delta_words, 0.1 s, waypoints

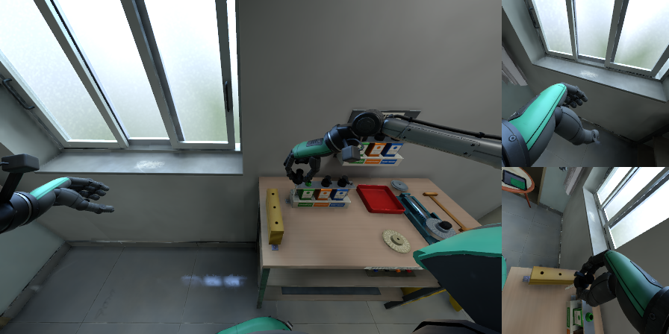R 149 351 364, -1 100 0, -89 -1 46, 23, tips 15 27 124, 24 66 125, 6 66 125, -10 42 56, -22 42 51. L -370 346 271, 42 82 38, 66 1 -75, 64, tips 15 -7 124, 21 -86 125, 4 -86 126, -12 -87 121, -28 -89 109. Base. Camera 599, 1 65 76, 100 -1 0

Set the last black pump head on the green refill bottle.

R right 70 away 80 cw 24 close 15t502519494i498489497m499490497r500500500l501499500 L left 1 down 1 near 1 tipaway 0 open 1t500500500i500500500m500500500r500501500l500500500 B500500500
